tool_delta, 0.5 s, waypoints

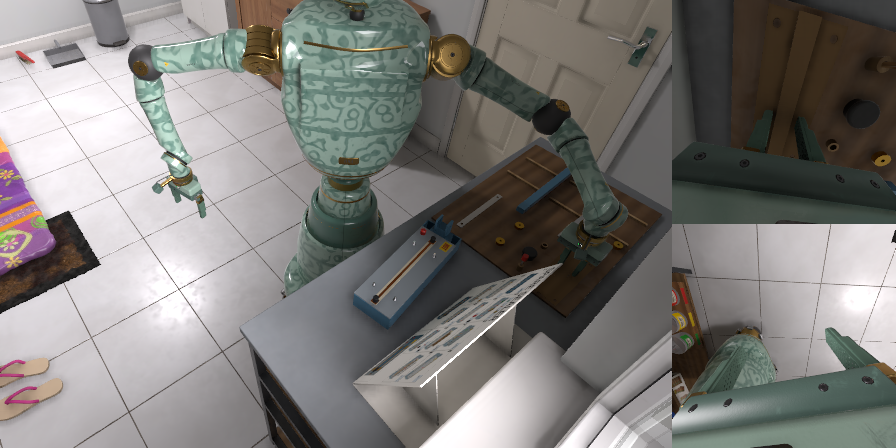R -457 1116 1097, 0 100 0, -82 0 57, 110. L 658 964 753, 0 100 0, -65 0 76, 33. Base. Camera 1798, 2 73 68, 100 -3 0

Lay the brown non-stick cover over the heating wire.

R500500500 L500500514500500500467 B500500500
